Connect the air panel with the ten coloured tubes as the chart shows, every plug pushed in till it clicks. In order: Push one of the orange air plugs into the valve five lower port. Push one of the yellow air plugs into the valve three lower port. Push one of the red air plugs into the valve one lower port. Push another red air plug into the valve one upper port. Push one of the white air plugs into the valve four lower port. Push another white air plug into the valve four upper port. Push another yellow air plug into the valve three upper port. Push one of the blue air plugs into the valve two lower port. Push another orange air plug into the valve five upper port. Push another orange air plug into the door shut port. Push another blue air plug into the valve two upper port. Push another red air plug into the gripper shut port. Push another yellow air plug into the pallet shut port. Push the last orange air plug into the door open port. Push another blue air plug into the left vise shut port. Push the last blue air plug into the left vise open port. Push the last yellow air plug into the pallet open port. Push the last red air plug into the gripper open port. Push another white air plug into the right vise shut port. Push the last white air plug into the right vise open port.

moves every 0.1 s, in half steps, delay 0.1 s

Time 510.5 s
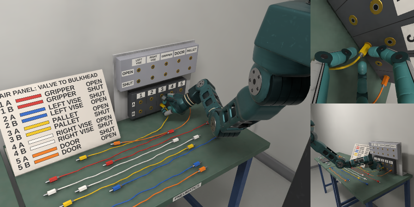C530 R523674539452556568555458573024t500480653i518511653m483510652e567634447

Rt500505500i495497500m504498500
R498502501t500505500m504498500
R498502501t500505500i495497500m504497500
R496500501t500505500i495497500m504497500
R497500503t500507497i491495496m509495496
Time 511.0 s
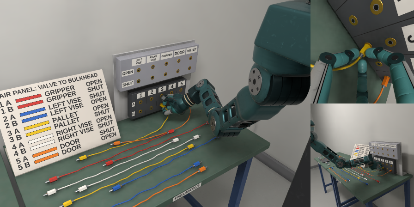C530 R523675540452556568555458573014t500485653i513508653m487508653e567634448

R496500506t500502500i498499500m502499500
R494500508
R491498511i501500500m501500500
R490498514t500504498i495497497m506497497
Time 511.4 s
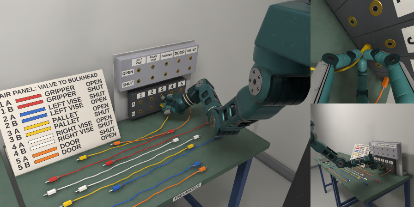C530 R522675540452556568555459573007t500488653i509505652m489506653e567633449

R489498516t500505497i493496496m507496496
R487498519
R485500520t500505498
R482500523m507496497
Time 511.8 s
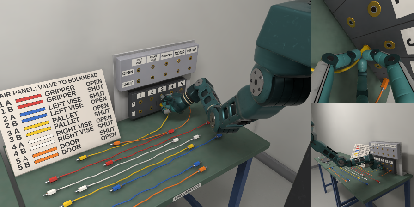C530 R522674541453557567555459573005t500488652i508505651m490506652e566631450

R481500525
hold
R494508508499500498500
hold
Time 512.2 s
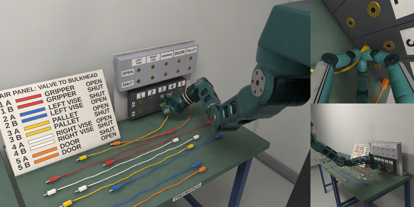C530 R522674541453557567555459573005t500488652i507504651m489506652e566630451

hold
hold
hold
hold
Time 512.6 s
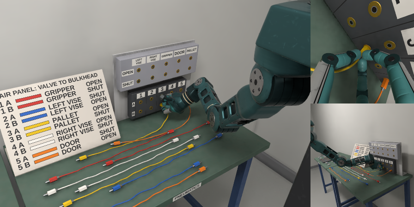C530 R522675541453558567554459573005t500488652i508504651m490506652e566631450

R492506509
R497506503t500502499i498499499m503498499
R501506497t500499500i501500500m499500500
R504506494
